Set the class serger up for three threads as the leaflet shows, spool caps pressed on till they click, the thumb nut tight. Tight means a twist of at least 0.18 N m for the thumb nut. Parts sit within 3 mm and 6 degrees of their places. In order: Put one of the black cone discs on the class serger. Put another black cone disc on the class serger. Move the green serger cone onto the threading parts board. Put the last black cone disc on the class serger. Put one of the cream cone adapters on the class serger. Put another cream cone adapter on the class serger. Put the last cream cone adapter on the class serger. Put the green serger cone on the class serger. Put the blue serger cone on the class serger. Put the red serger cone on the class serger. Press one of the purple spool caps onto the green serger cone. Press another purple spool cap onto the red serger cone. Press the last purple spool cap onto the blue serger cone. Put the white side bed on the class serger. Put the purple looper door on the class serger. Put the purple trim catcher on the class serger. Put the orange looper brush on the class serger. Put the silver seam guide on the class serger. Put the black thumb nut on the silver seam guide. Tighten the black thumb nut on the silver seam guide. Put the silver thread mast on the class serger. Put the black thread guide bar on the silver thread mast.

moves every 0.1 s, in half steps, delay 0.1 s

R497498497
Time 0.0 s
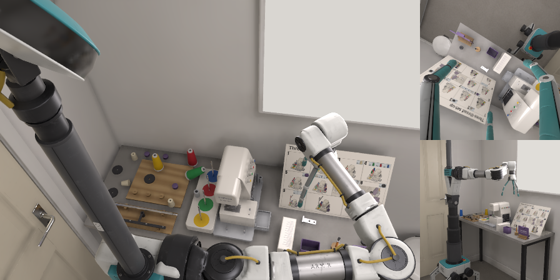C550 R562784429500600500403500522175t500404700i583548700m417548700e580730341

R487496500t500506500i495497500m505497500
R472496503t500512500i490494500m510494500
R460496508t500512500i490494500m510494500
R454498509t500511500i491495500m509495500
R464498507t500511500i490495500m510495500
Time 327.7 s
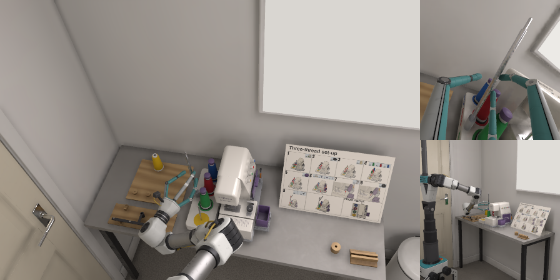C550 R446831478547501588588500453047t500471700i521519702m477523701e482782385

Rt500501500i507496498m498496499
Rt500502500i510497499m497495499
Ri508498499
R495498493t500503500i500497500m503494500
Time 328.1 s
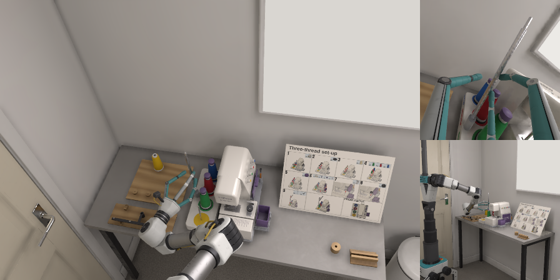C550 R446831478547501588588500453046t500472700i525517700m475519700e482782385

R486498476t500506500i500498500
R476496460i500499500m504494500
R469496452501500506500t500504500m505494499
R467494452500500516500t500505498i492494498m508493497
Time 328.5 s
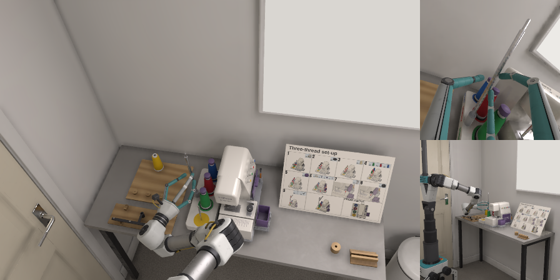C550 R444831474547501588588500453039t500478700i526515700m478514700e482783384

R467496455502502532500t500515495i478487494m519489493
R463494454504504549500t500499500i499499500m500499500
R455494453504506565500i502501502
R450492454505510573500i506504503
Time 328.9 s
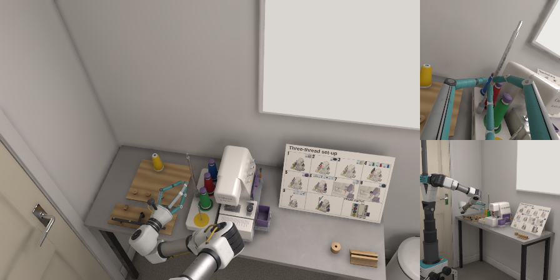C550 R439832467547510588586518452020t500484698i516509698m487507697e483785383

R447492460505514579500m497502501
R447494464505518579500
R446496472505522579500e487534487
R448498476504524578500
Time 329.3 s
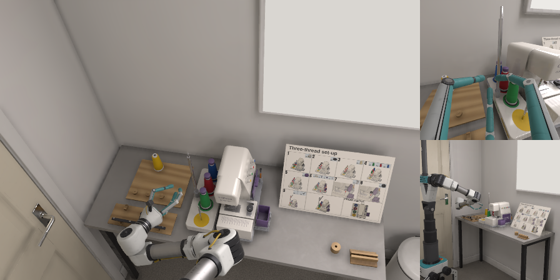C550 R430832460545528585566554447029t500479699i518511699m482510699e483791379

R448498481502528577500
R449500484502532577500
R449502487502536574500
R450502488500540572500
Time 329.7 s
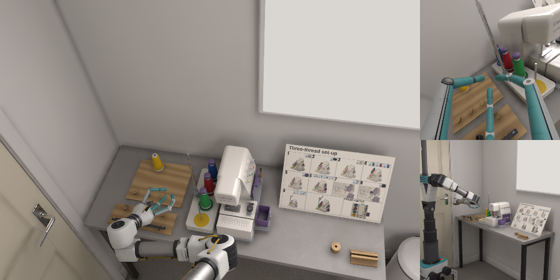C550 R422834457542547578527576440029t500479699i518511699m482510699e479797378

R451504491499542571500
R453506495500544570500
R454508499498548566500
R453510501497550564500
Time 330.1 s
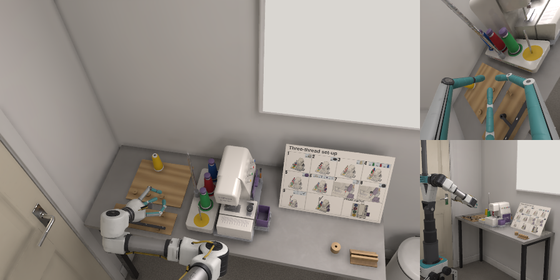C550 R414836455537563568480577439029t500479699i518511699m482510699e471806376

R453512503495554563500
R455514505495556560500
R455516508493558556500
R457518509492560555500
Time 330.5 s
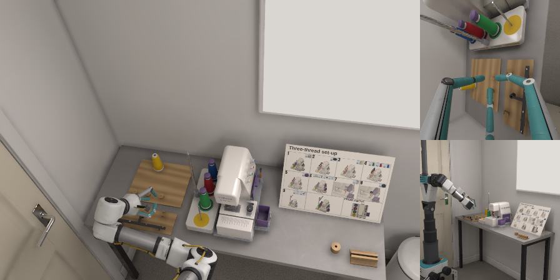C550 R406839455530578555437560450029t500479699i518511699m482510699e460813375

R458522510490564554500
R460524511488566550500
R461528513486568546500
R463530514486568543500
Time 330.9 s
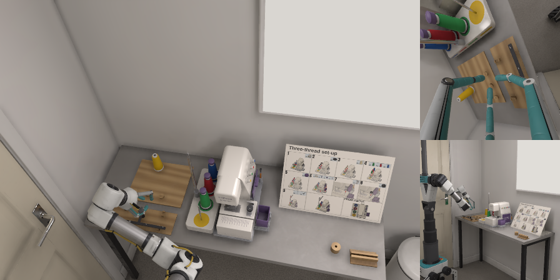C550 R399844456522589540409534476029t500479699i518511699m482510699e447818374

R463536514484570539500
R466540514483570537500
R467544515481572533500
R470548514480574530500
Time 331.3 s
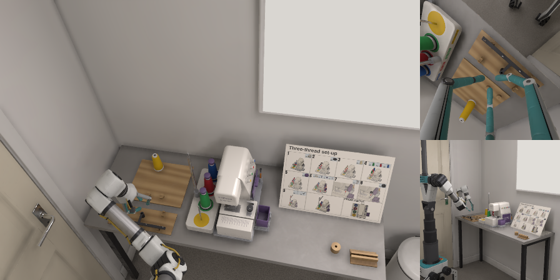C550 R393851458514596523402511513029t500479699i518511699m482510699e433819374

R474554513479574526500
R478558511478572524500
R485558509479564519500
R489554507481552513500
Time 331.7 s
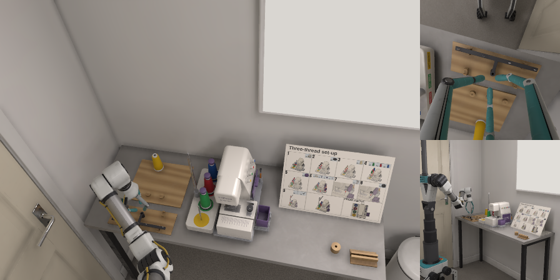C550 R388860459505600507415501552029t500479699i518511699m482510699e422816375

R493546502488534508500
R496536499493518505500
R500522497499508502500
hold
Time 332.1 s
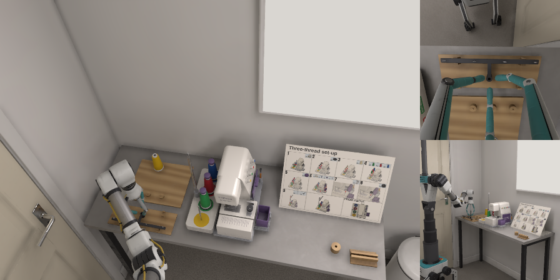C550 R387868459500600498426502568029t500479699i518511699m482510699e417814376

hold
R498498499
hold
R498498499
R498506499
R498518496503500500500
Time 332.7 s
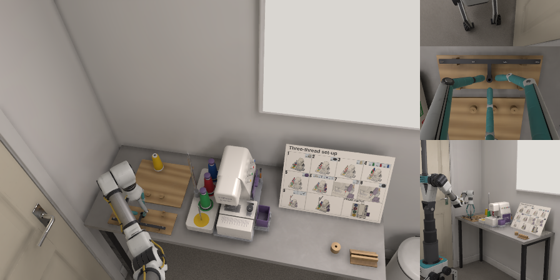C550 R387869459500600499427501568029t500479699i518511699m482510699e417814376

R499530494
R499534494504500498500
R498528496503500500500
hold
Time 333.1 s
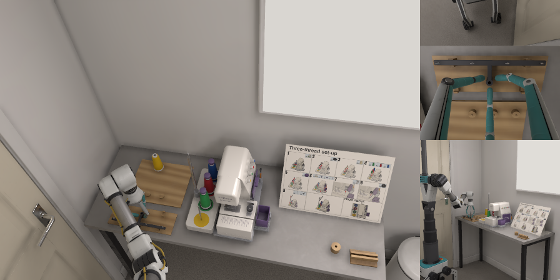C550 R387874459501600500427501568029t500479699i518511699m482510699e418816374

hold
hold
hold
Rt500502500i497498500m503499500
Rt500504500i496497500m504498500
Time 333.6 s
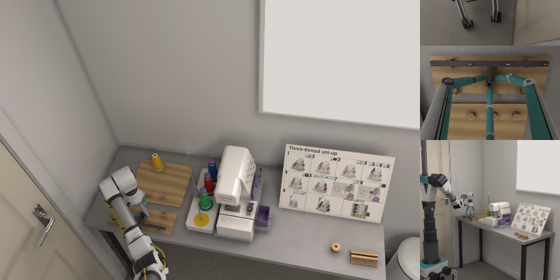C550 R387876459501600501427500568029t500479699i518511699m482510699e418817374

Ri496498500m504498500
Rt500504500i496498500m504498500
Rt500504500i496498500m504498500
Rt500504500i496498500m504498500
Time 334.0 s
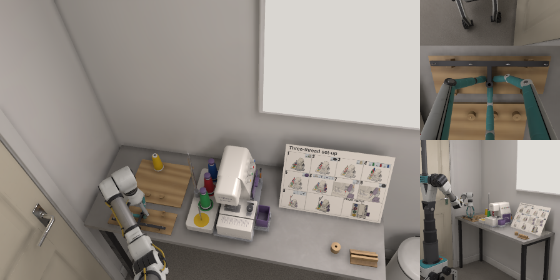C550 R387876459501600501427500568017t500484699i513507699m487508699e418817374

Rt500504500i496498500m504497500
Rt500501500i499499500m501499500
Rt500504498i494496497m506496497
Rt500508497i489493495m511493495
Rt500511496i486492494m514492494
Rm513492495
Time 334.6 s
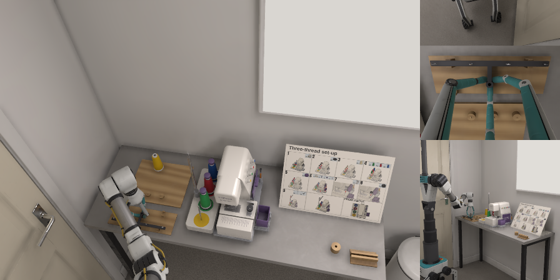C550 R387876459501600501427500568012t500487699i510506699m490506699e418817374

Rm512492495
Rt500506498i492495497m507494497
hold
hold
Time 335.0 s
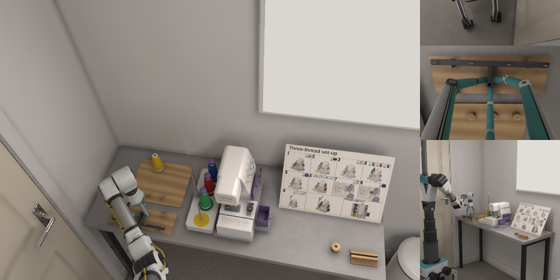C550 R387876459501600501427500568011t500487699i510506699m490506699e418817374

R501476498501498498500t500507498
R503448497503494500500
R514410496507482498500
R522386492508472496500
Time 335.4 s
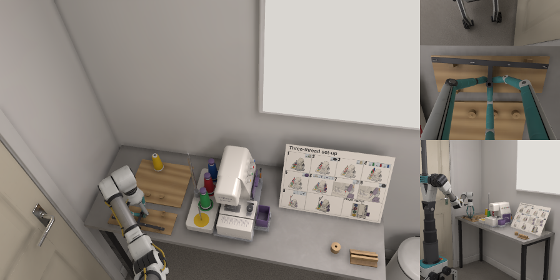C550 R387873459501600501426500567011t500487699i510506699m490506699e418817374

R529384490509466495500
R529392493509464495500t500508498i492493497m509495497e583478534
R529404493508466496500t500509497i491492496m510494496e623460548
R535400492508462493500t500510496i489492495m511493495e654436561
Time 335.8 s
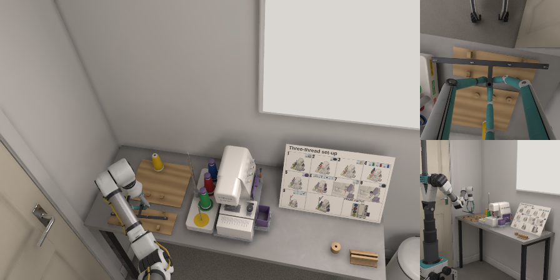C550 R391855458502600507416498554011t500486699i510506699m490506699e424816375

R544386487509452492500t500511496m511492495e660414560
R553366486512442489500i488492495e660390557
R560354487514434486500t500510497e659364552
R563350489514430483500e655340544
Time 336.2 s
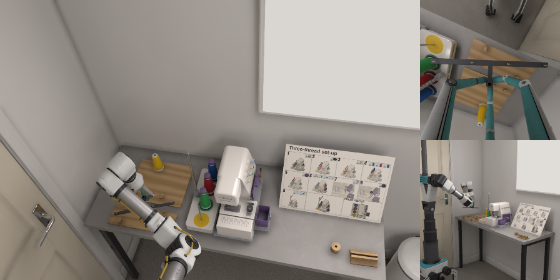C550 R399837458504599515405500531011t500487698i510506699m490506699e450804385

R566350492514428480500e648320530
R568352496512428479500e638306514
R571352501513430477500e625298496
R579358510512432476500e604320479
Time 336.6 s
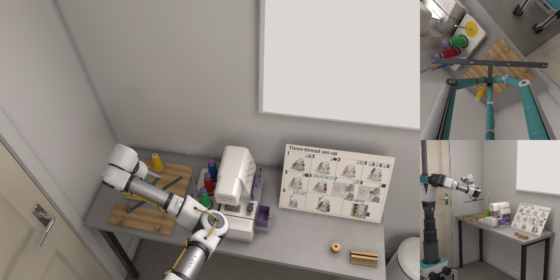C550 R410812458507596526401510491011t500487699i510506699m490506699e474777391

R586366521510436475500e582362469
R597380533510438475500e571406460
R610400543510442475500
R617428546509450476500
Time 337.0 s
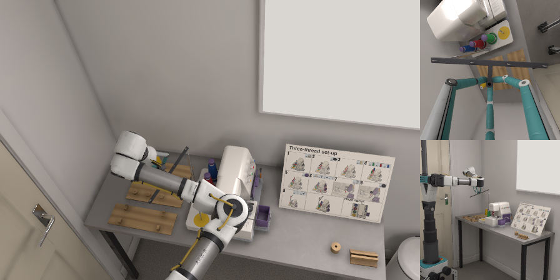C550 R424790462509593536414525456011t500487699i510506699m490506699e489751387

R614458544508460478500
R593490534507470482500
R560518521506478487500i488491495m510492496
R532528508
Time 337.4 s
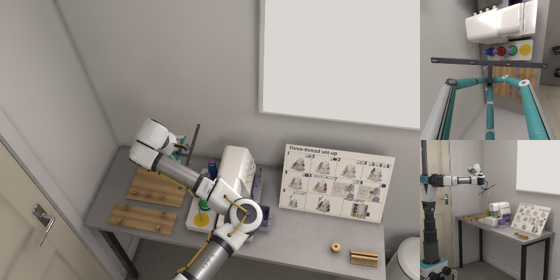C550 R443781470510590542431537438011t500487699i510506699m490506699e498747380

hold
R501508498
R497500497501500498500
hold
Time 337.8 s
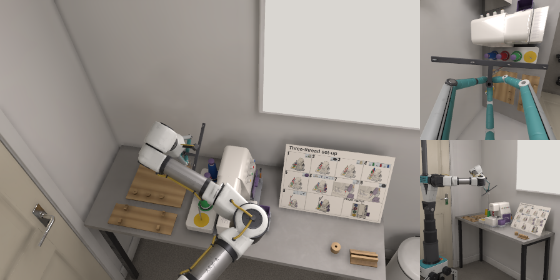C550 R447785471510589544436540435011t500487699i509505699m490505699e501749378

hold
Ri489490495
R497498503501498498500
R499500507500498497500
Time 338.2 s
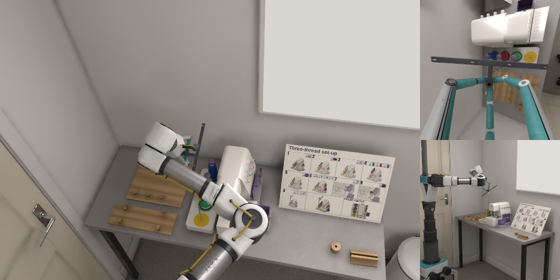C550 R447785471511589545436541435011t500487699i510505699m490505699e501749378

R500502510499498494500t500507498i493493497m506495498
R500502510499498494500
R500502510499498494500t500508498
R501502511499498494500
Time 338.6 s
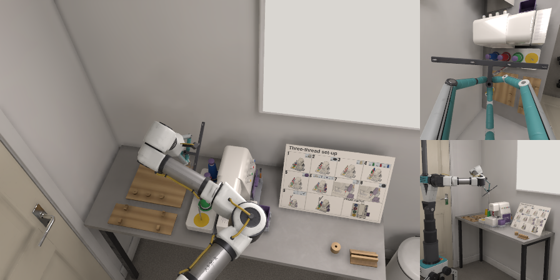C550 R447786473512589544438542434012t500486699i510505699m489505699e500749379

R501502511
R498506509500498497500
R498508506
R499508504
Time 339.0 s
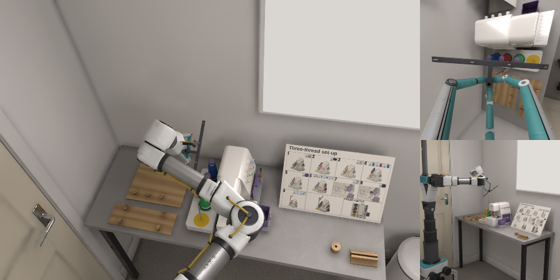C550 R448787475514589544439543433012t500486699i510505699m489505699e499749380

R499504507501500498500
R500502510
R501500511
R503500513497500500500
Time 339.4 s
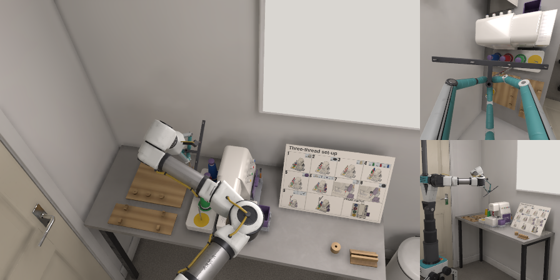C550 R448788477514588544440543433012t500486699i510505699m489505699e498750380

R503498513492500501500
R501498514482500503500
R500496513472500506500
R499494514462500508500
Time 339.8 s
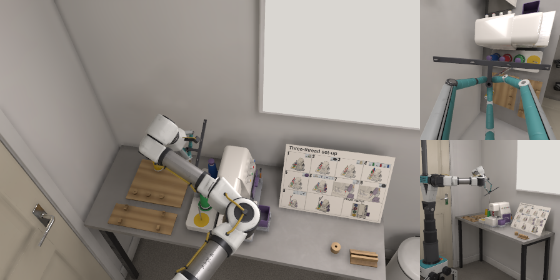C550 R449789479513591539439538430012t500486699i510505699m489505699e496749382

R501494514458500510500
R500496516456500510500
R499496514454500512500t500508497
R497498510460500508500i494493497
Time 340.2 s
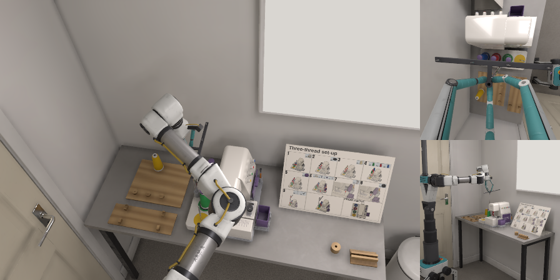C550 R449789480508598516438517424012t500486699i510505699m490506699e486745389

R492502504471500507500t500509497i492492496m508494497
R490504497485500503500m507494497e463486517
R488506493t500508497i493493496
R489504491i493493497
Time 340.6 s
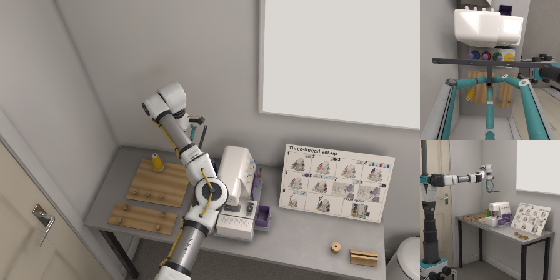C550 R448790480503600499437501422011t500486699i510505699m490506699e474741395

R488506490m506495498
R486508491
R486508491
R488508493
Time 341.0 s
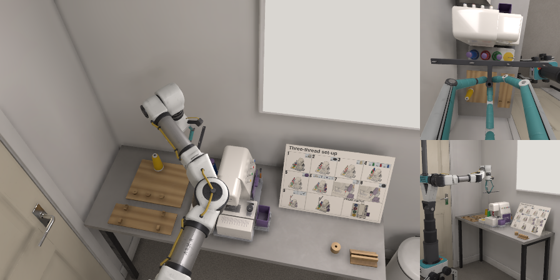C550 R447791479504600499437502422012t500486699i510505699m490506699e474741395

R489508494e504488498
R491508495
R495510496
R495512496
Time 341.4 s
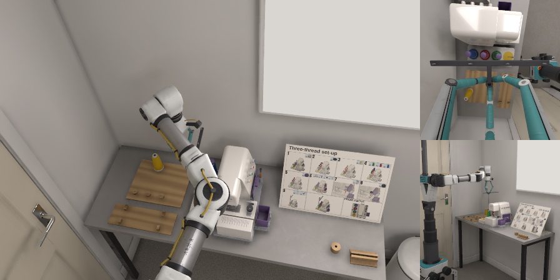C550 R445793478504600499437502422012t500486699i511504699m490506699e475740395

R497512497
R497498497
Rt500509497i490493496m506493497
hold
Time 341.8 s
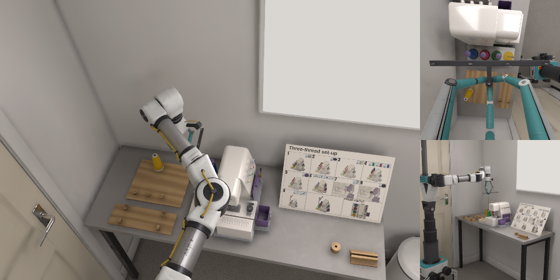C550 R445794478504600499437502422012t500486699i511504699m490505699e476741395

hold
Ri490494496
hold
hold
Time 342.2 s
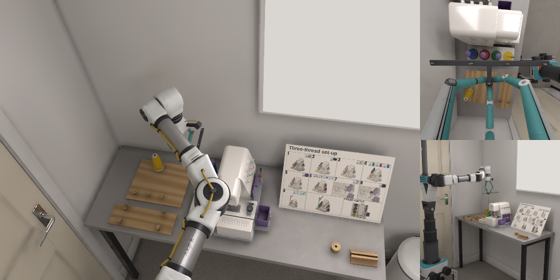C550 R445794478504600499437502422011t500486699i511505699m490505699e476741395

R500498497499502502500t500511497i489492495m509492496
R504498495499504504500i488492495m510492496
R508498493501506506500
R513498493502508507500t500509497i491493496m507493497
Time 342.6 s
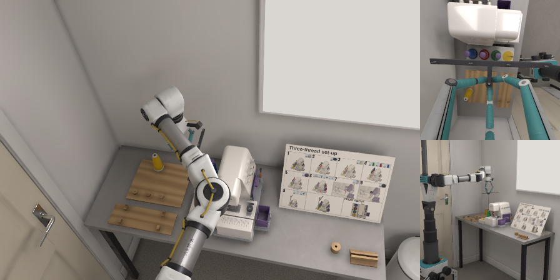C550 R446794478502600499436500423011t500486699i510505699m490505699e476741395

R515498491502508507500t500508498i493494497m505494498
R515498491501508508500m506494497
R511498493502506507500t500509497
Rm507494497
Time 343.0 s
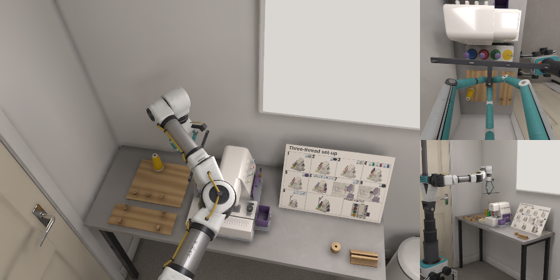C550 R448794477498600500433498426012t500486699i510505699m490505699e479741393

hold
hold
hold
R497498497500496500500
R498498496500492500500
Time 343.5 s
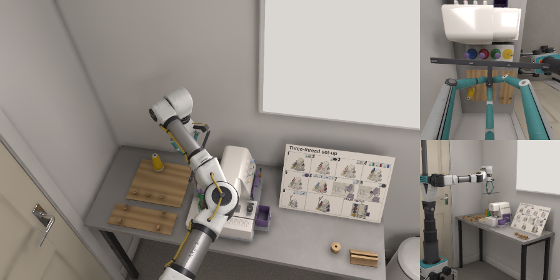C550 R449794477497600500432498427011t500486699i510505699m490505699e481742392

R498498496500492500500
hold
R497498497
hold
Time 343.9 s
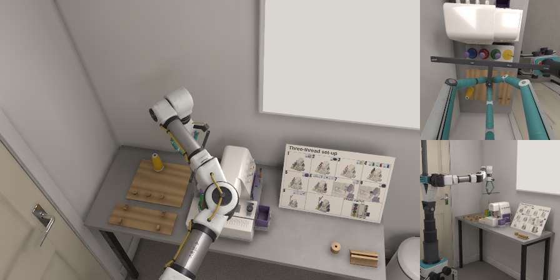C550 R449794477497600500435498424011t500486699i510505699m489505699e481742392

hold
Rt500497499i503502499m497502499
hold
Rt500497499
Rt500495500i504502500m495503500
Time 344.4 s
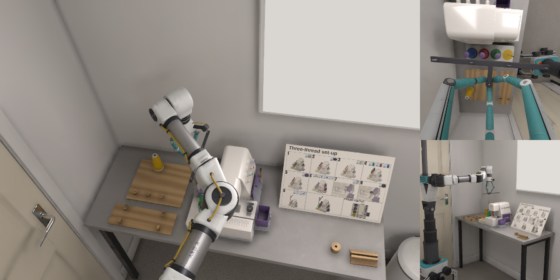C550 R449794477497600500435498424016t500484698i512506698m488506698e481742392

Rt500495501i506503501m494504501
Ri506504501
Rt500499501i504503501
Rt500499501
